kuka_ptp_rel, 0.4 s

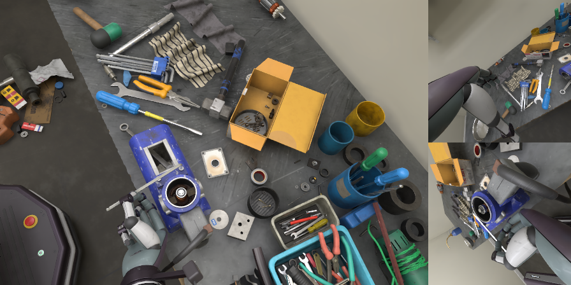R joints 34 26 23 88 35 67 53, 598 -205 144, 4 99 11, 35 9 -93, 0, tips 18 38 121, 17 52 123, 7 37 68, -9 35 60, -23 35 53. L joints -20 11 6 82 -36 63 29, 611 173 333, 0 0 -100, -100 0 0, 114, tips 15 24 137, 21 -109 141, 4 -109 140, -13 -110 136, -28 -111 118. Torso joints 279. Camera 622 -392 690, 26 33 -91, 87 -49 7

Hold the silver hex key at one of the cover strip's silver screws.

R: PTP_REL {A1 0.21, A2 -2.92, A3 -0.02, A4 5.12, A5 3.70, A6 -6.21, A7 -0.22}
R: SET_thumb({thumb_x -0.8, thumb_y -1.1, thumb_z 0.0})
R: SET_index({index_x -0.8, index_y 1.2, index_z 0.1})
R: SET_middle({middle_x 0.0, middle_y -1.7, middle_z 4.6})
R: SET_ring({ring_x -0.4, ring_y -1.3, ring_z 3.6})
R: SET_little({little_x 0.1, little_y -2.3, little_z 3.9})
